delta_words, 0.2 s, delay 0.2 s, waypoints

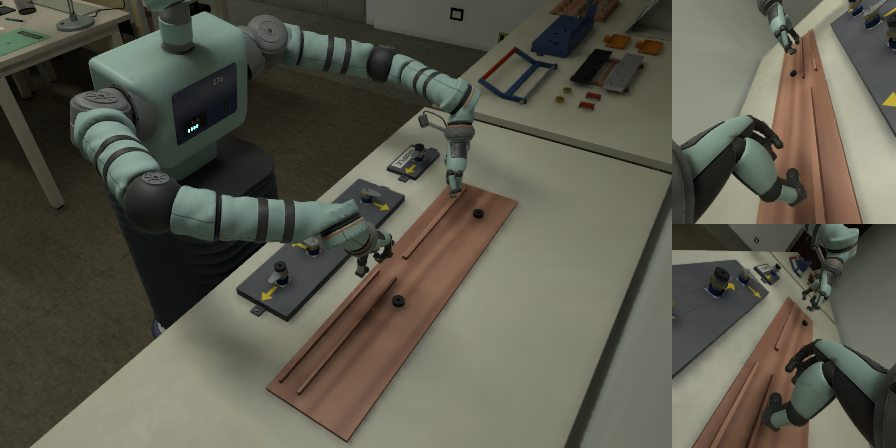R 42 729 726, 0 100 0, 72 0 70, 21, tips 14 16 91, 14 63 91, 5 37 62. L 227 730 962, -2 100 0, 4 0 100, 20, tips 14 -16 91, 14 -62 91, 5 -36 62. Base. Camera 795, -3 65 76, 100 5 0

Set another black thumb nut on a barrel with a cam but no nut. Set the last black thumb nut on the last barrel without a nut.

R right 42 down 12 near 36 cw 5 close 1t499500500i500499500m500500500 L right 62 down 12 near 15 ccw 16 tipright 1 close 1i500501501m500500500 B500500500
